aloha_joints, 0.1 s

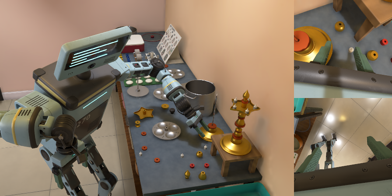R joints 16 122 20 118 124 -85 35, 373 -374 383, 0 0 -100, 0 -100 0, 110. L joints 74 74 -77 102 -148 33 59, 563 455 88, 73 2 -68, 1 -100 -1, 55. Torso joints 436. Base. Camera 988 -841 1169, -45 71 -54, 84 54 0
[1.297, 1.298, -1.343, 1.778, -2.591, 0.578, 1.026, 0.50, 0.287, 2.134, 0.356, 2.064, 2.158, -1.478, 0.603, 1.00, 0.436, 0.000, 0.000, 0.000]

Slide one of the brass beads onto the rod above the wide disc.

[1.355, 1.194, -1.397, 1.631, -2.557, 0.542, 0.977, 0.50, 0.283, 2.134, 0.356, 2.064, 2.157, -1.475, 0.603, 1.00, 0.437, 0.000, 0.000, 0.000]
